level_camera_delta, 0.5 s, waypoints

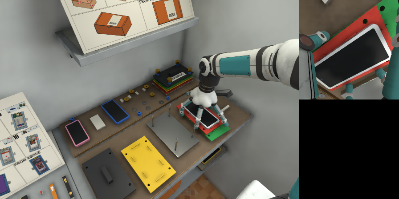R 212 599 513, 0 100 0, -83 0 -56, 127, tips 0 -72 146, 113 -36 129, 42 58 147, -42 58 147, -113 -37 129. Base. Camera 648, -1 70 71, 100 1 0

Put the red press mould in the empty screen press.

R501504500500500500501t500500500i501500500m501500500r500500499l500500500 B500500500
